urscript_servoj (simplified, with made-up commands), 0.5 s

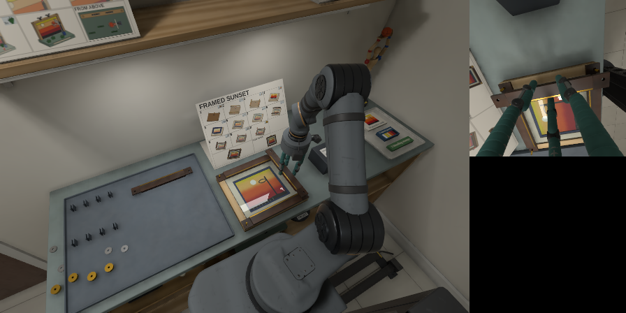R joints 84 -61 44 107 -9 33 -153, 417 -302 71, 0 0 -100, -85 -52 0, 48. Torso joints 757. Base. Head -26 50. Camera 9 136 826, 58 -28 -77, -43 -90 0
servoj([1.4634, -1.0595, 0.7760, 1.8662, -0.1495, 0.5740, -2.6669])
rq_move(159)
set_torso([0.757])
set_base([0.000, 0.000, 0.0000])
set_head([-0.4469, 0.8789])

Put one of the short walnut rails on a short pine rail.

servoj([1.5030, -1.0785, 0.8118, 1.8143, -0.1551, 0.5927, -2.6912])
rq_move(178)
set_torso([0.756])
set_base([0.000, 0.000, -0.0001])
set_head([-0.4455, 0.8790])
